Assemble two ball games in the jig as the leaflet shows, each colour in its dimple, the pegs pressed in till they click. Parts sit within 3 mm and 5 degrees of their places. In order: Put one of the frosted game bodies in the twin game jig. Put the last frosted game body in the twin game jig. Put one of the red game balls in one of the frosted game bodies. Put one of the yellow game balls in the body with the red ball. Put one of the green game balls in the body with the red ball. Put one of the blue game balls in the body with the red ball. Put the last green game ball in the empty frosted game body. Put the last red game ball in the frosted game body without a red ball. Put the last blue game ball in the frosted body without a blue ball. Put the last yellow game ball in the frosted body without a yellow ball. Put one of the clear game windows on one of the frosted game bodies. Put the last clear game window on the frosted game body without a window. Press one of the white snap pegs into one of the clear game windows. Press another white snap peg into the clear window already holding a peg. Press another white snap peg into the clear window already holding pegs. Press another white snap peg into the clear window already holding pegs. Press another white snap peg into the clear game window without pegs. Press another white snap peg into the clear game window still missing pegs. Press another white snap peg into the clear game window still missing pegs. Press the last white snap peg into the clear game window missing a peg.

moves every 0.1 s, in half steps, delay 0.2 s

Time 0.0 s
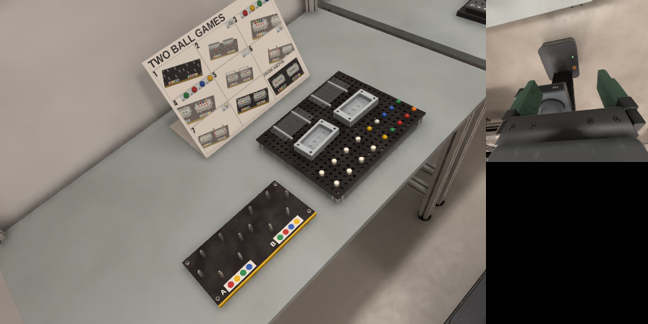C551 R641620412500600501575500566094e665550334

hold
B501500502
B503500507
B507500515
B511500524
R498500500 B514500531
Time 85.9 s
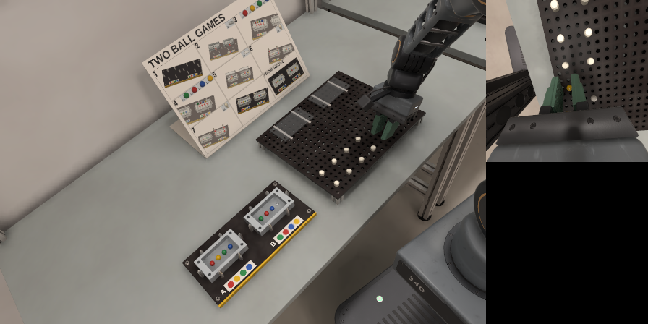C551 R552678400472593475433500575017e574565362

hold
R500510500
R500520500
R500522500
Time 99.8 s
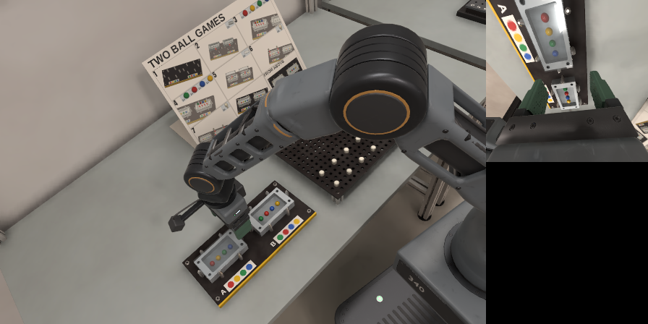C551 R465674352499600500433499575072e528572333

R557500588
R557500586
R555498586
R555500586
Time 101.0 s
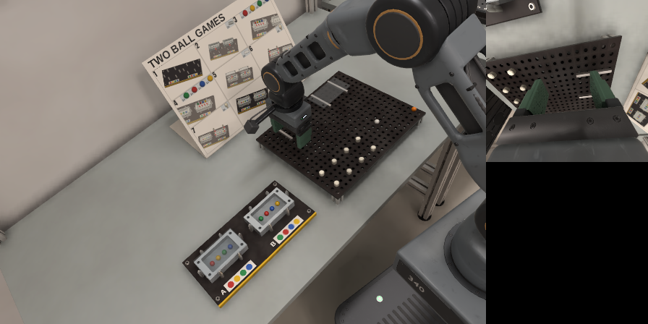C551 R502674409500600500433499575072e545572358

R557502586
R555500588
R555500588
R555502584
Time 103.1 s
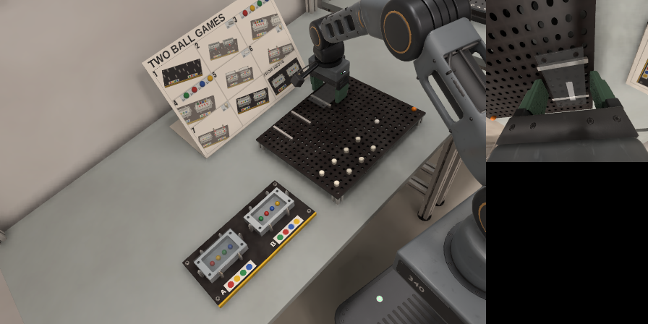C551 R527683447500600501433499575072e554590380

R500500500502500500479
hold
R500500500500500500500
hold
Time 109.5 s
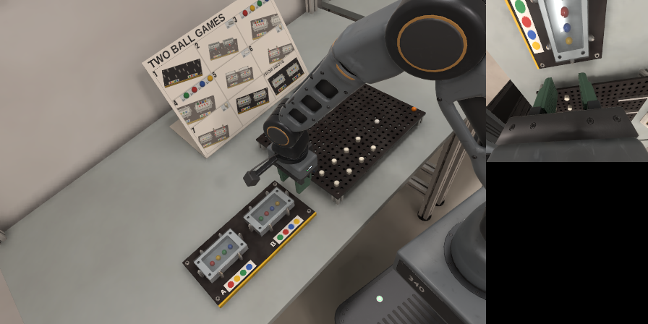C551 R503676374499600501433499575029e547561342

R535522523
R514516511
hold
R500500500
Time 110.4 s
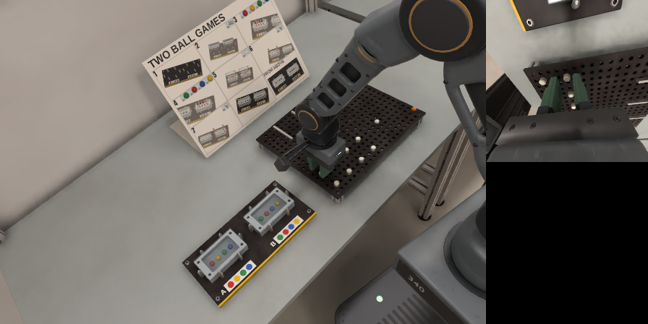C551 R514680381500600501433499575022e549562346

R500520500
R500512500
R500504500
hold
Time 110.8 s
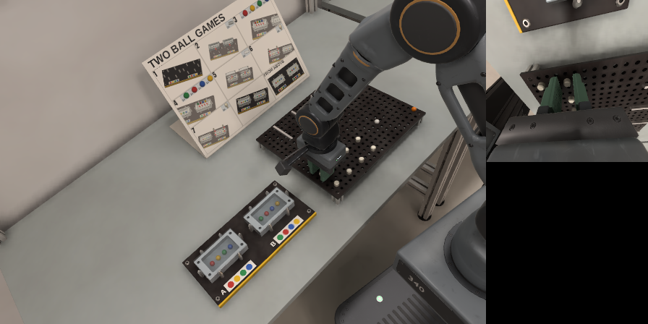C551 R514684381500600501433499575022e547564348

hold
R500500500500500500478
hold
hold
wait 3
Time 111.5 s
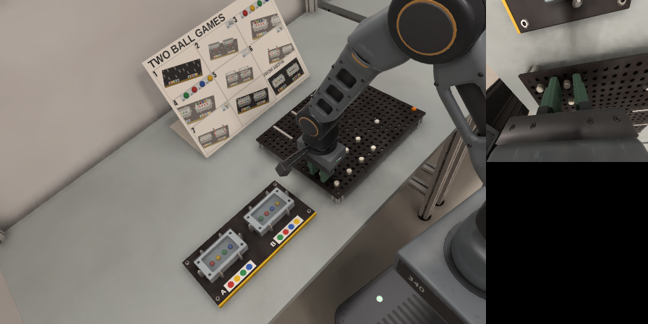C551 R514685381500600501433499575015e547564348

hold
hold
R500496500
R500476500
R496456496
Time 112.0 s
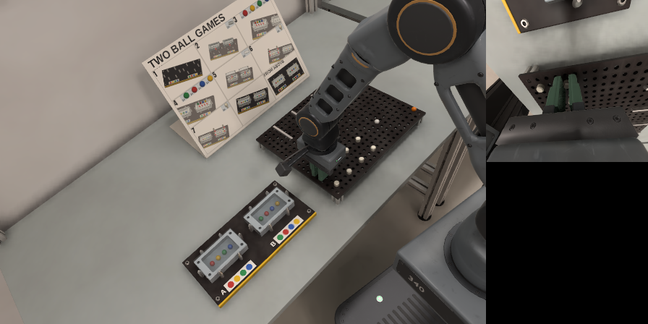C551 R514684381499600501433499575010e547564348

R475444483
R451446468
R430462453
R418482443
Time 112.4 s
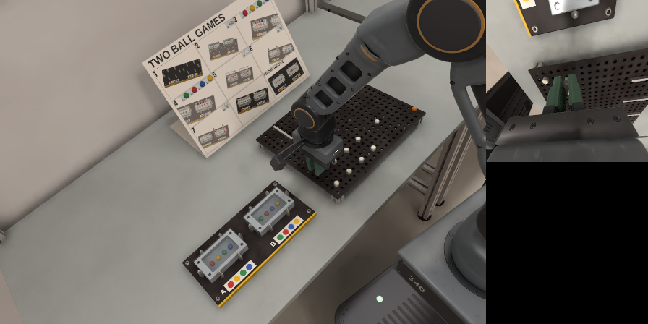C551 R509674377500600501434499575010e550560341

R412496439
R412500439
R414502439
R412502439
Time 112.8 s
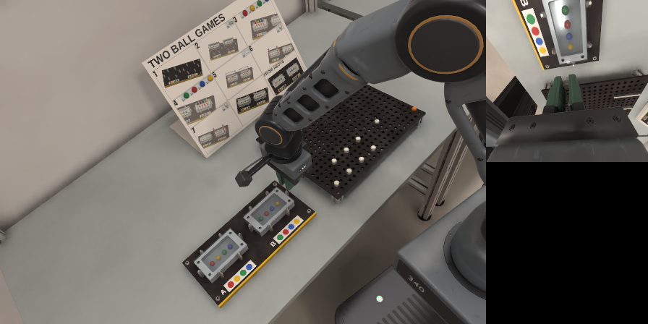C551 R490671364500600501433499575010e543562336

R412502439
R412502439
R414502439
R412502439500498500500
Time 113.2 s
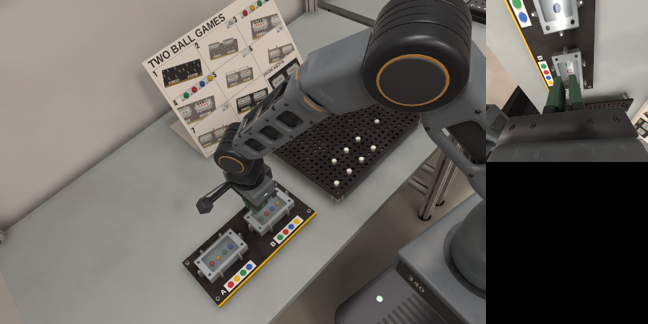C551 R472671351500600501433499575010e533567331

R412502439
R414504439
R418512441498500502500
R426522449
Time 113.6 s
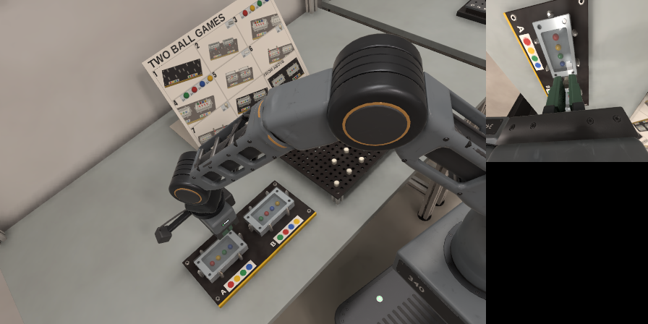C551 R453671338500600501433499574010e522576326

R451534466
R475538483
R492526496
hold
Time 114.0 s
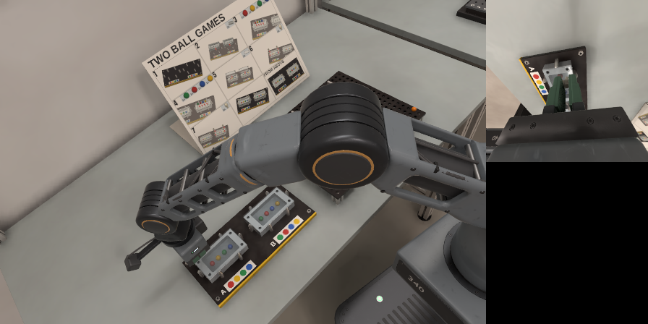C551 R441678330500600501433499574010e514586323

hold
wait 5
R500502500
R498504500
R498508500
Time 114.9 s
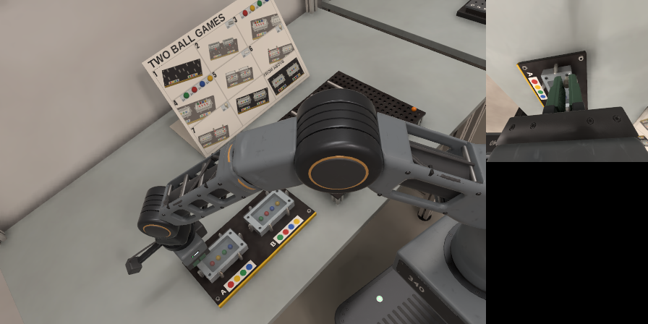C551 R441679330499600500433499574010e514587323

R500512500
R500514500
R500518500
R500520500
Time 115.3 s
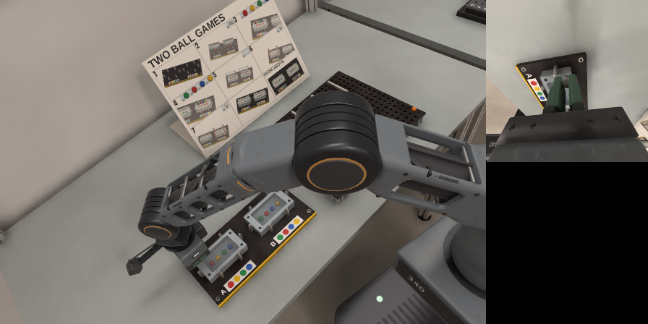C551 R441680330499600500433499574010e513588323

R502518500
R502520500
R500518500
R500518500
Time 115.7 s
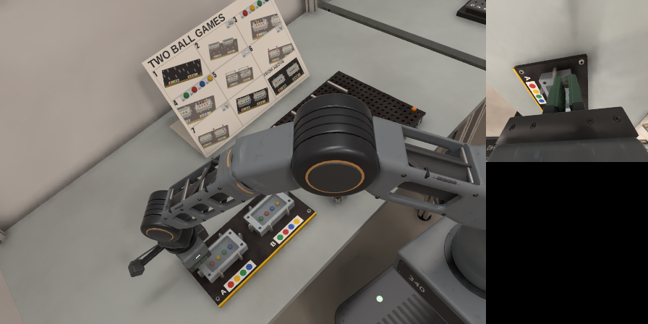C551 R441683330499600500433499574010e513589323

R502516500
R502508500
R502500500
R502498500
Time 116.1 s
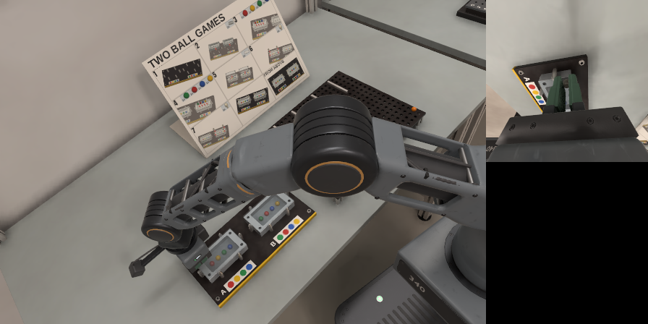C551 R441683330499600500433499574010e513589323

hold
hold
R500498500500500500514
R500498500500500500512
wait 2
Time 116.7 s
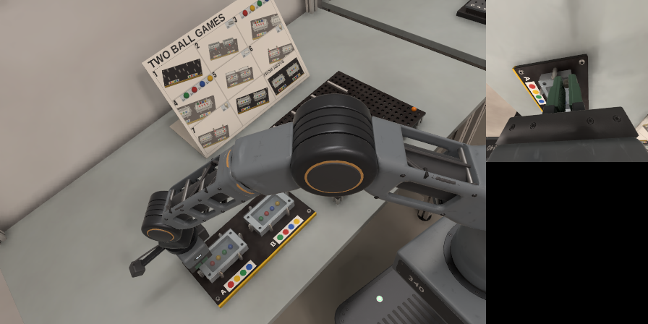C551 R441683330499600500433499574010e513588323

hold
hold
R502492502
R508474504
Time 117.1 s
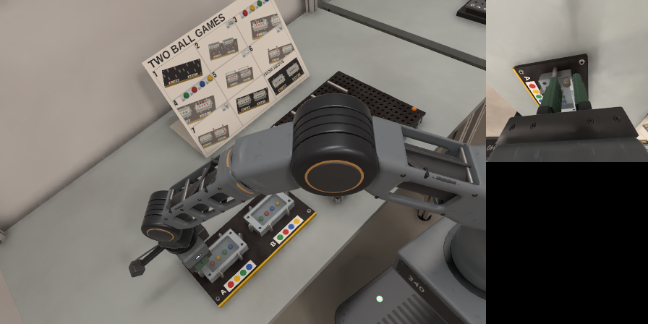C551 R441682330499600500433499574022e513588323

R529466515
R559474530
R580486541
R588492545
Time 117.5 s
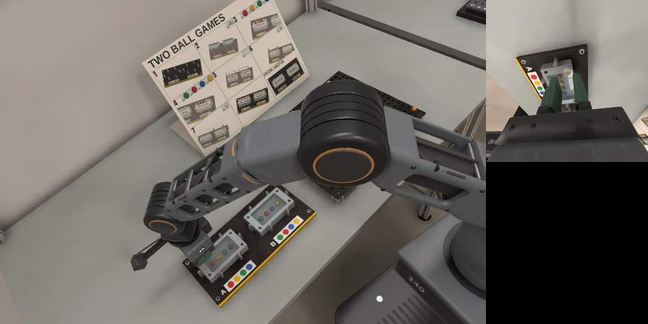C551 R448677334499600500433499574022e518581324

R590496547
R590500549
R590500549
R590500547
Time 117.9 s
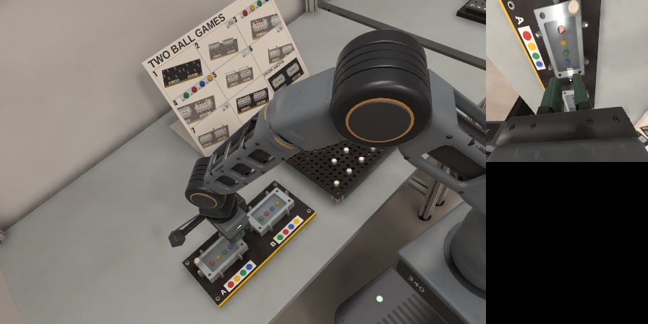C551 R467676344499600500433499574022e528570329

R590498547502502498500
R590500547
R590500549
R590500549
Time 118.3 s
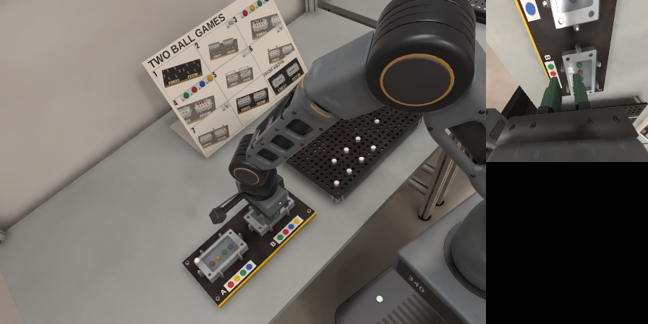C551 R486676354499600501433499575022e538563333

R590498547
R590500547
R586502547
R584504545
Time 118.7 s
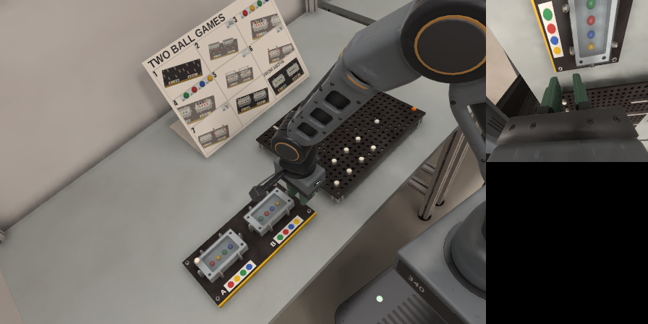C551 R506676364499600501433499575022e548559337

R567510536
R545518524
R522520513
hold
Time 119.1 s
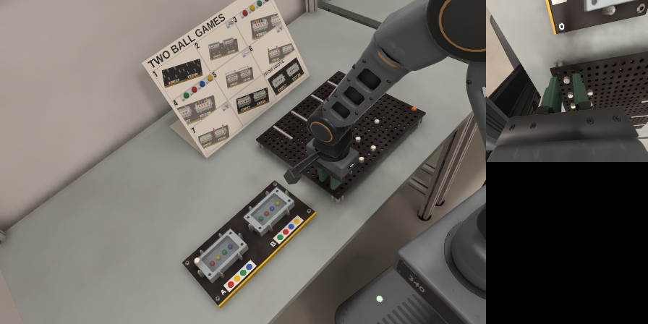C551 R520679371499600501433499575022e554558340

R502502502
hold
R500500500
R500504500
R500512500
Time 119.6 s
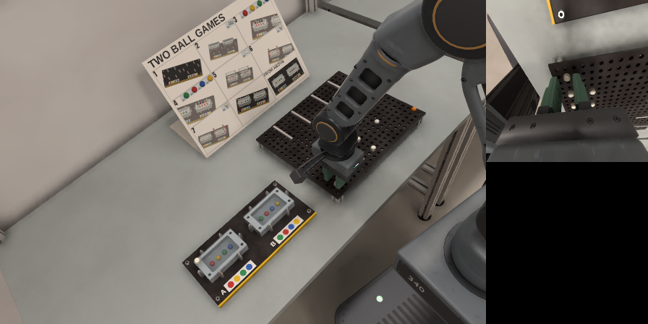C551 R521680372500600501433499575022e554558341

R500520500
R500522500
R500516500
hold
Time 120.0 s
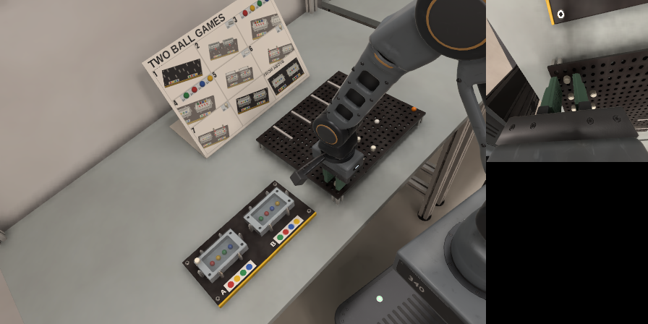C551 R521683372500600501433499575022e551560344

hold
hold
R500500500500500500478
hold
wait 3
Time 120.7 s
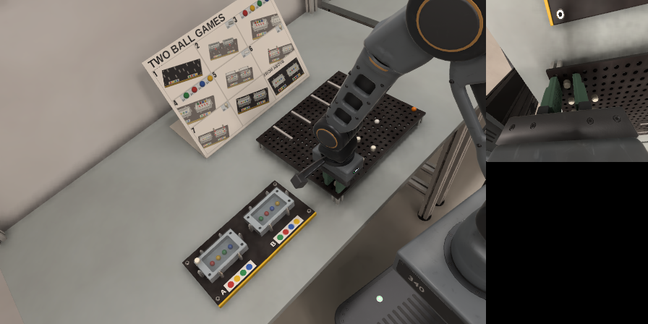C551 R521685372500600501433499575022e551561344

hold
hold
hold
R500488500
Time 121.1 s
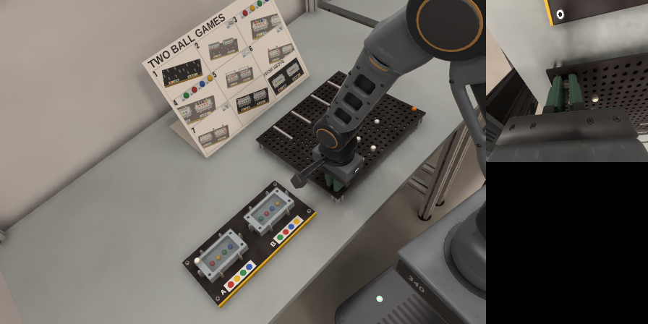C551 R521685372500600501433499575010e551561344

R498466500
R486448491
R463442475
R441454460
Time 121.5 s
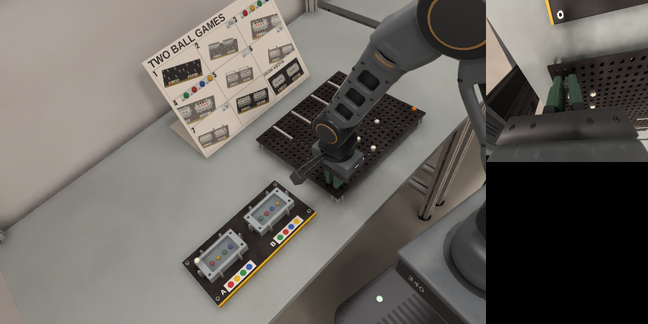C551 R520678372500600501434499575010e554558340

R424474449
R414490443
R410498439
R410502439
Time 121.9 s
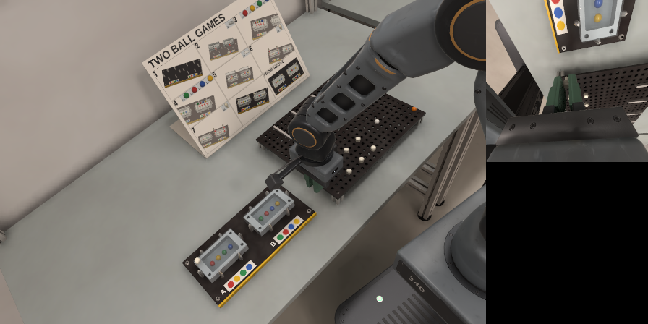C551 R505671362500600502433499575010e551557333

R412502439
R412502439
R412502439
R410502441
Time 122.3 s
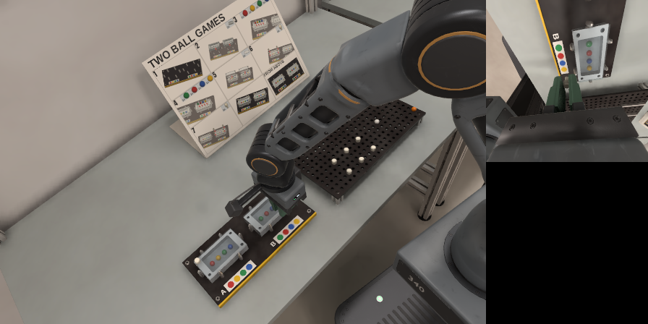C551 R486671348500600502433499575010e541561329

R410502441
R410504439
R412504439
R414508441
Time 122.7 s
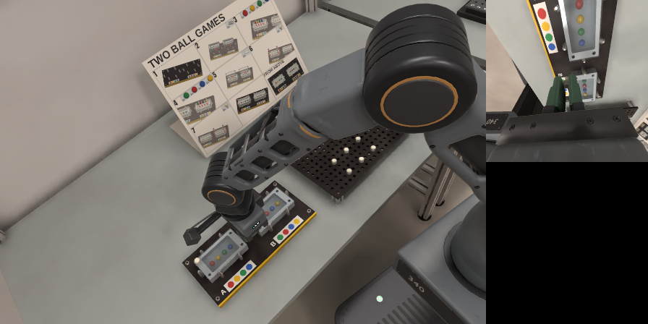C551 R467671336500600501433499575010e530568324

R418518445
R436530458
R463540475
R486534491
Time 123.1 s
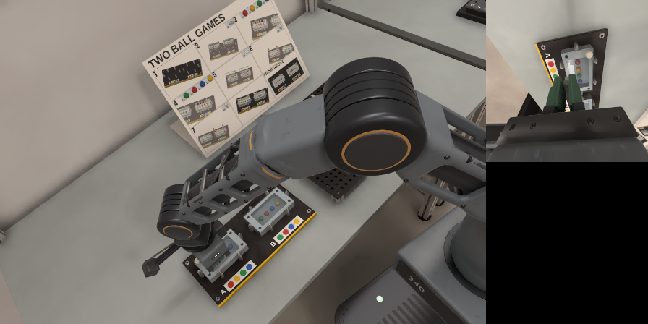C551 R450675324500600501433499575010e520578320

R496516498500498500500
hold
R500500502
hold
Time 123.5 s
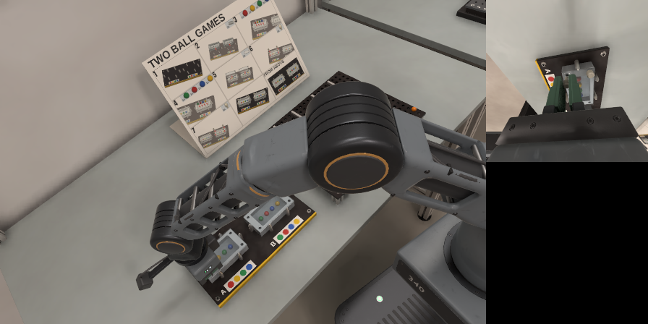C551 R448679323500600501433499574010e517581319

hold
R500500500
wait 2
R500502500
R498504500
R498508500
R500512500
R502514500
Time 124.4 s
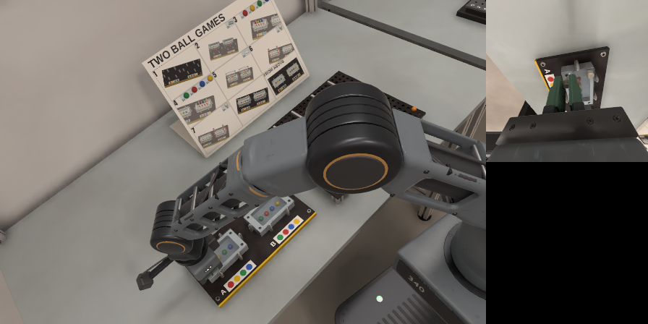C551 R448679323500600501433499574010e517582319

R502516500
R502518500
R502518500
R500520500
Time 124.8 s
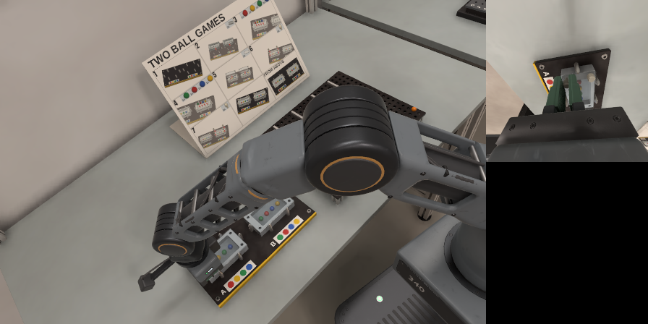C551 R448682323500600501433499574010e516583319

R500518500
R502516500
R502514500
R500506500
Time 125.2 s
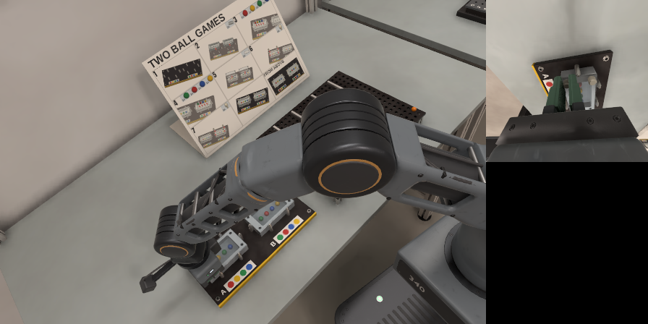C551 R448683323499600501433499574010e515584319

R502498500
R502496500
hold
hold
hold
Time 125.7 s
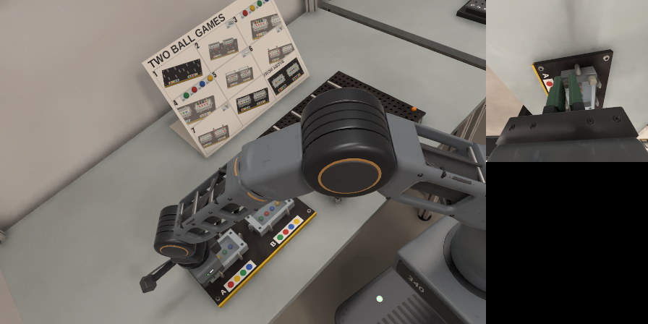C551 R448683323500600501433499574010e516583319

R500498500502500500514
R500498500502500500512
R500498500500500500500
hold
R500500500
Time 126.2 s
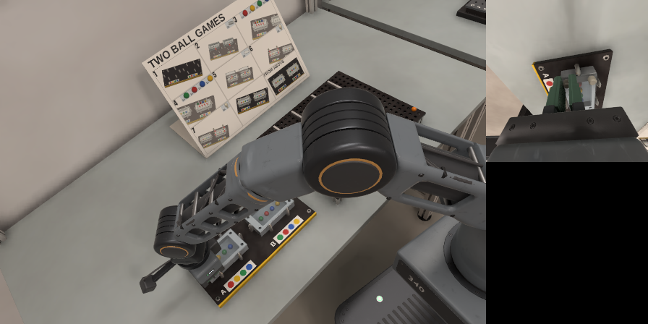C551 R448683323500600502433499574013e516583319

hold
R504490504
R510472510
R529464525
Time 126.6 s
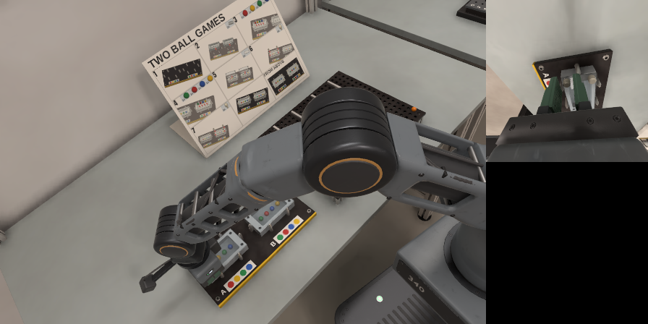C551 R448682323500600502433499574022e516583319

R554474548
R572486563
R581494571
R583498573
